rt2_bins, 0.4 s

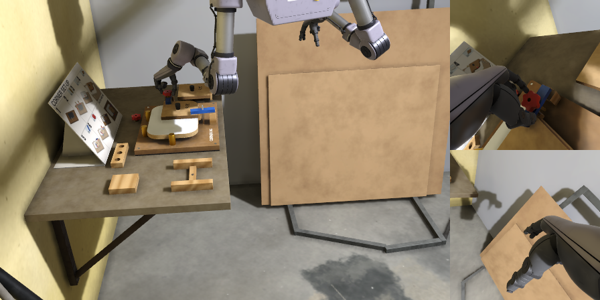R 385 -323 206, 0 -1 -100, 100 8 0, 96, tips 15 -12 123, 26 105 124, 5 106 126, -11 40 66, -27 38 59. L 390 380 91, 0 0 -100, -70 -72 0, 28, tips 15 -17 124, 23 -77 126, 5 -43 74, -11 -40 66, -27 -38 59. Base. Camera -1470 836 876, 81 -31 -50, -38 -92 -5

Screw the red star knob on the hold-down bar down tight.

0 128 128 128 128 128 128 0 128 128 128 128 128 128 128 128 128 128 128 128 128 128 128 129 128 128 128 128 128 179 128 128 128 128 130 128 128 128 128 128 128 128 128 128 128 128 128 128
